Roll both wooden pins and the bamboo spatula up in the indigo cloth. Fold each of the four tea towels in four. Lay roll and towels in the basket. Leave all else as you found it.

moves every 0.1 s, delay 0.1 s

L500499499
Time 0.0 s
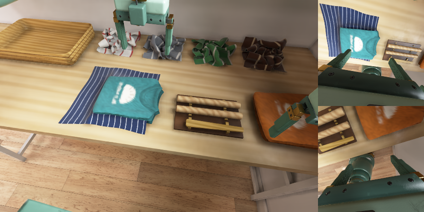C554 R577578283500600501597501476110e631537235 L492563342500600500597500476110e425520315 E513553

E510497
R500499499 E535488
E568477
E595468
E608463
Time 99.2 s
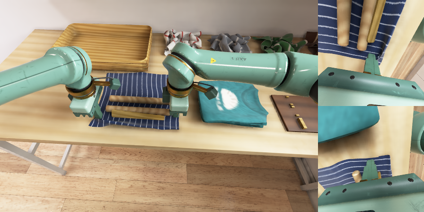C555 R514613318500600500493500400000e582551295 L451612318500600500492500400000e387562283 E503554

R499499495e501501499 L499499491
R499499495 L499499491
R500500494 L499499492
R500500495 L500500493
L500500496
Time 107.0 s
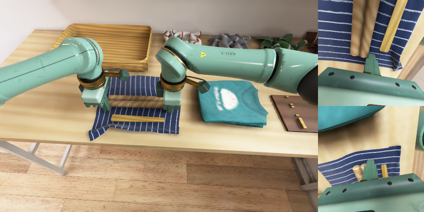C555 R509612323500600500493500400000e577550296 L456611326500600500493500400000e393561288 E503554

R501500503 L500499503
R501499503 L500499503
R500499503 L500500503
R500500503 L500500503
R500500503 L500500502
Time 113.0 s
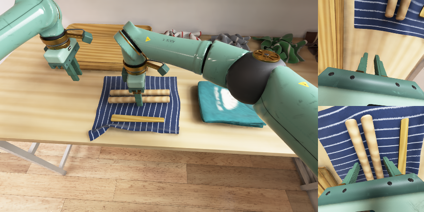C555 R483612338500600500498500400069e542549297 L429598352500600500492500400019e391554290 E503554

R500499499500500500496
R501499498
R501500498500500500497
hold
R500499498500500500497
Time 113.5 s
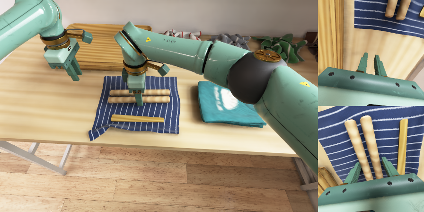C555 R483612338500600499498499400062e543549297 L429598352500600500492500400019e391554290 E503554

hold
R500499499500500500497
R500500499
R500500498500500500497
hold
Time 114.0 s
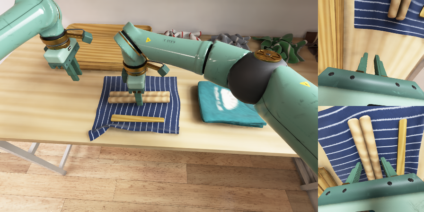C555 R483612337500600499498499400053e543549297 L429598352500600500492500400019e391554290 E503554

R500499499500500500497
hold
R500499500500500500497
hold
hold
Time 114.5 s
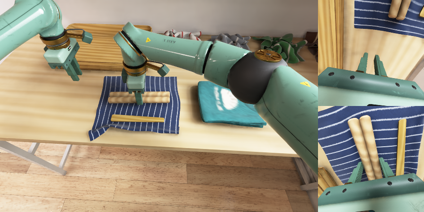C555 R483612337500600499498499400048e543549297 L429598352500600500492500400019e391554290 E503554

R500500499501500500505
hold
hold
hold
R500499500500500500505
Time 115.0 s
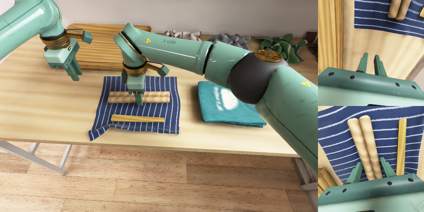C555 R483612337500600500498500400053e543549297 L429598352500600500492500400019e391554290 E503554

hold
hold
hold
R501493499
R501487499
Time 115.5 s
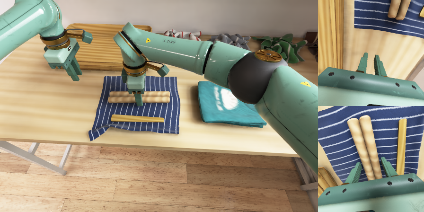C555 R483611337500600500498500400058e543549297 L429598352500600500492500400019e391554290 E503554

R500486499
R499488498
R500491498
R500494497500500500497
R499497493500500500496
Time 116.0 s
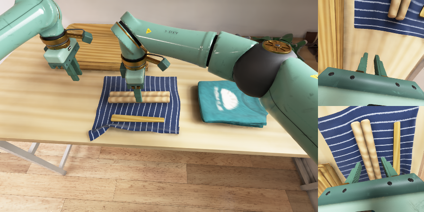C555 R483605337500600500498500400058e545545298 L429598352500600500492500400019e391554290 E503554

R499499489500501500500
R498500482500501499497
R498500477499502499500
R497500475499502500497
R497500475
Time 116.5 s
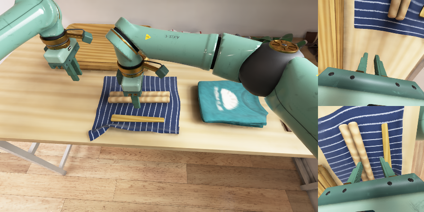C555 R482605328500600500495500400048e547546298 L429598352500600500492500400019e391554290 E503554

R497500478500501500497
R497501482
R498502486500501500497
R499504490
R500506493499500500497
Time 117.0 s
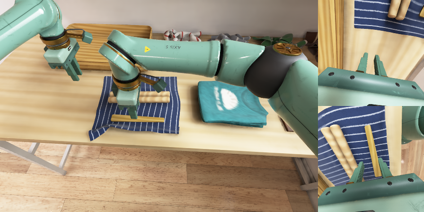C555 R480606318500600500494500400042e550547298 L429598352500600500492500400019e391554290 E503554

R500508494
R499508495500501500497
R500508497e500509499
R500507498
R500505499
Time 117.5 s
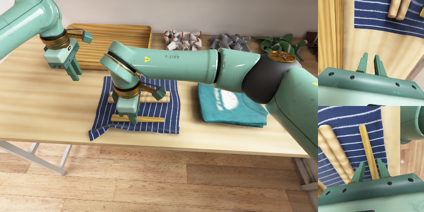C555 R480610316500600499493499400036e550550298 L429598352500600500492500400019e391554290 E503554

R500504500
R500504500
R500504500
R500504499
hold
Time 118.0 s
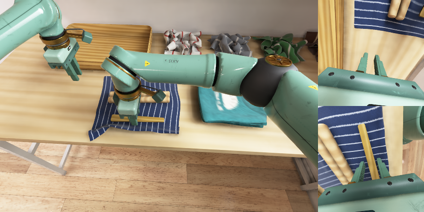C555 R480613316500600500493500400036e550552297 L429598352500600500492500400019e391554290 E503554

hold
hold
R500499499500500500496
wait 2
R501500500500500500496
hold
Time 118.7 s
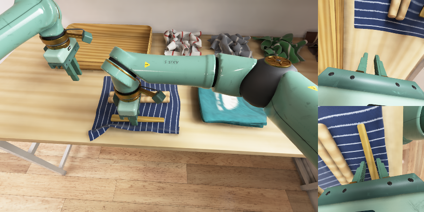C555 R480613316500600500493500400032e550553297 L429598352500600500492500400019e391554290 E503554

R500500500500500500496
hold
R500499499500500500496
hold
hold
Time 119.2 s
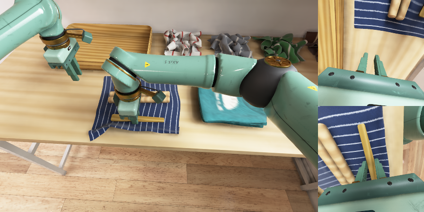C555 R480613316500600499493499400022e550553297 L429598352500600500492500400019e391554290 E503554

hold
R500499500500500500496
hold
R500500499
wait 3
R500494500
R500489500
R500488500
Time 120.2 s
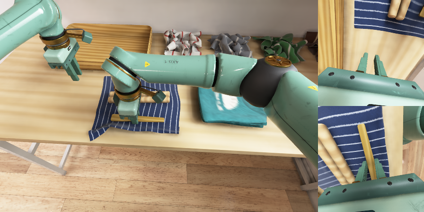C555 R480612316500600499493499400022e550552297 L429598352500600500492500400019e391554290 E503554

R500489500
R500490501
R500491502
R501491505
R501491509501499500500
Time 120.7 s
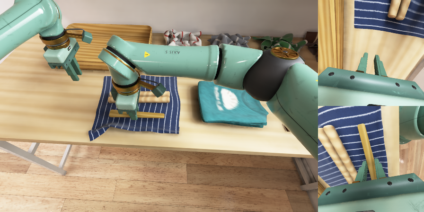C555 R480607317500600499493499400022e550548298 L429598352500600500492500400019e391554290 E503554

R501492514
R501494517501499500500
R501497517501498500500
R501499518
R501500519500499501500
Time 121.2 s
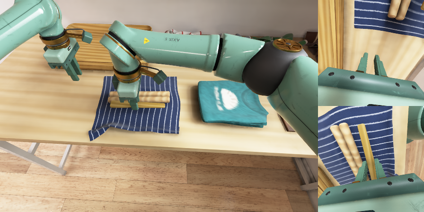C555 R481604324500600500495500400022e548545298 L429598352500600500492500400019e391554290 E503554

R501500520500499501500
R501500518501499500500
R501500516501498500500
R500501513
R500501508500499500500
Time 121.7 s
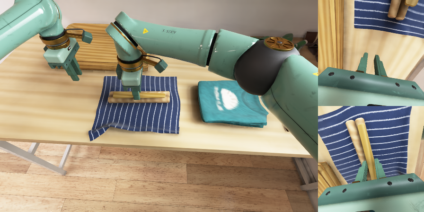C555 R482604335500600500497500400022e544544298 L429598352500600500492500400019e391554290 E503554

R501501504
R500502501
R500503499
R500503499
R500504499
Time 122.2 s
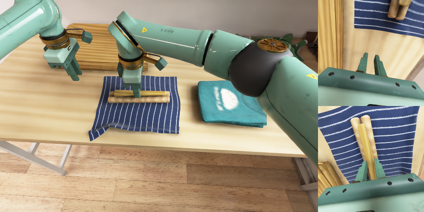C555 R481606337500600500498500400022e542545297 L429598352500600500492500400019e391554290 E503554

R500504499
hold
hold
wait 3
R500500500500500500515
R500500500500500500510
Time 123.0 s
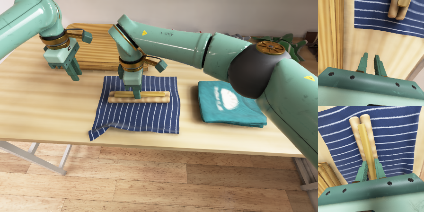C555 R481607337500600500498500400022e542546297 L429598352500600500492500400019e391554290 E503554

hold
hold
hold
hold
R501492499 L502499500
R501485499 L504499499
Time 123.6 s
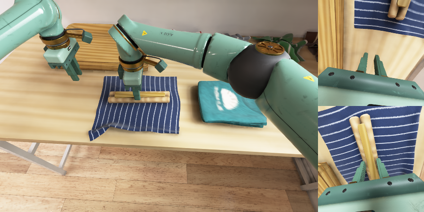C555 R481607337500600500498500400032e542546297 L429598352500600500492500400019e391554290 E503554

R502485499500500500497 L506499498
R502488499 L507499499
R504492500e504500501 L509499499
R507495501 L510499498500499500500
R511497501 L513499498
